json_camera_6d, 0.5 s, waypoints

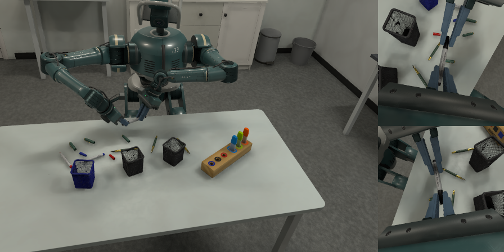R -286 -17 1424, 41 42 81, 59 54 -59, 11. L -223 -41 1465, -48 83 29, -59 -55 59, 11. Base. Camera 1045, 9 -78 -62
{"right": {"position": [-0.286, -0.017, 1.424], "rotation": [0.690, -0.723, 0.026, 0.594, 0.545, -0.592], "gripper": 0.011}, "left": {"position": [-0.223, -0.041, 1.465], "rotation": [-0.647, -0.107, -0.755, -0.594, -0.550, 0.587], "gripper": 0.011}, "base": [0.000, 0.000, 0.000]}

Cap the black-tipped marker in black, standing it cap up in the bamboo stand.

{"right": {"position": [-0.287, -0.016, 1.423], "rotation": [0.690, -0.723, 0.026, 0.594, 0.545, -0.592], "gripper": 0.007}, "left": {"position": [-0.218, -0.048, 1.465], "rotation": [-0.647, -0.107, -0.755, -0.594, -0.550, 0.587], "gripper": 0.025}, "base": [0.000, 0.000, 0.000]}
